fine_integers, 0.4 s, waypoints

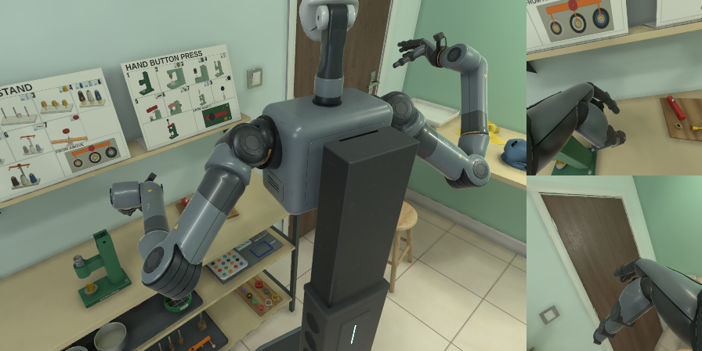R 315 -502 637, 78 46 -42, 59 -75 29, 96, tips 17 -13 122, 29 106 123, 6 107 125, -18 107 121. L 407 443 236, 22 -38 -90, -87 -50 -1, 20, tips 16 -21 124, 26 -72 125, 6 -44 75, -13 -40 67. Base. Camera -571 483 946, 75 -38 -54, -46 -89 -1
31507,-50198,63695,-23280,-10618,-16283,9600,1683,-1270,12194,2906,10595,12350,560,10699,12462,-1797,10678,12109,40668,44269,23609,24758,-14374,5775,2035,1638,-2100,12366,2577,-7173,12502,560,-4396,7504,-1310,-4021,6659,0,0,0

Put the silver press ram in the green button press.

31507,-50214,63690,-23274,-10619,-16287,9600,1682,-1267,12195,2905,10593,12351,560,10697,12462,-1797,10676,12109,46387,30526,21762,22340,-18506,4186,2040,1644,-2076,12367,2553,-7212,12499,560,-4416,7509,-1321,-4015,6645,0,3,3
